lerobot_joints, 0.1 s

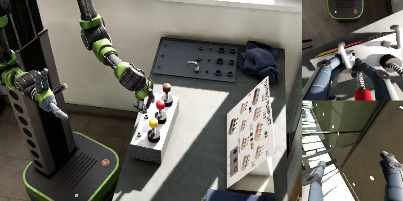R joints 21 -18 142 3 -30 -3, 491 -375 630, 68 -24 69, -65 24 72, 126, tips 0 -75 146, 12 74 147, -12 74 147. L joints -27 12 86 -40 -109 -80, 501 85 165, 0 0 -100, 11 99 0, 8, tips 0 13 145, 12 -13 147, -12 -13 146. Torso joints 793. Base. Camera 1275 -983 1551, -40 58 -71, 84 55 -3
{"right_j1.pos": 21.3, "right_j2.pos": -17.7, "right_j3.pos": 141.7, "right_j4.pos": 2.8, "right_j5.pos": -30.0, "right_j6.pos": -2.5, "right_grip.pos": 100, "right_thumb_x.pos": 0.0, "right_thumb_y.pos": -74.9, "right_thumb_z.pos": 145.6, "right_index_x.pos": 11.5, "right_index_y.pos": 73.7, "right_index_z.pos": 146.7, "right_middle_x.pos": -11.5, "right_middle_y.pos": 73.7, "right_middle_z.pos": 146.7, "left_j1.pos": -26.6, "left_j2.pos": 12.1, "left_j3.pos": 86.4, "left_j4.pos": -40.0, "left_j5.pos": -109.2, "left_j6.pos": -79.9, "left_grip.pos": 7, "left_thumb_x.pos": 0.0, "left_thumb_y.pos": 12.5, "left_thumb_z.pos": 145.0, "left_index_x.pos": 11.5, "left_index_y.pos": -12.5, "left_index_z.pos": 146.5, "left_middle_x.pos": -11.5, "left_middle_y.pos": -13.1, "left_middle_z.pos": 145.8, "t1.pos": 792.8, "forward.pos": 0.0, "left.pos": 0.0, "turn_left.pos": 0.0}

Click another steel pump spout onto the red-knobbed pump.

{"right_j1.pos": 21.3, "right_j2.pos": -17.7, "right_j3.pos": 141.7, "right_j4.pos": 2.8, "right_j5.pos": -30.0, "right_j6.pos": -2.5, "right_grip.pos": 100, "right_thumb_x.pos": 0.0, "right_thumb_y.pos": -74.8, "right_thumb_z.pos": 145.6, "right_index_x.pos": 11.5, "right_index_y.pos": 73.6, "right_index_z.pos": 146.8, "right_middle_x.pos": -11.5, "right_middle_y.pos": 73.6, "right_middle_z.pos": 146.8, "left_j1.pos": -25.9, "left_j2.pos": 12.2, "left_j3.pos": 85.4, "left_j4.pos": -38.9, "left_j5.pos": -108.2, "left_j6.pos": -80.5, "left_grip.pos": 0, "left_thumb_x.pos": 0.0, "left_thumb_y.pos": 0.0, "left_thumb_z.pos": 139.4, "left_index_x.pos": 11.5, "left_index_y.pos": -3.2, "left_index_z.pos": 143.1, "left_middle_x.pos": -11.5, "left_middle_y.pos": -4.3, "left_middle_z.pos": 142.1, "t1.pos": 792.8, "forward.pos": 0.0, "left.pos": 0.0, "turn_left.pos": 0.0}
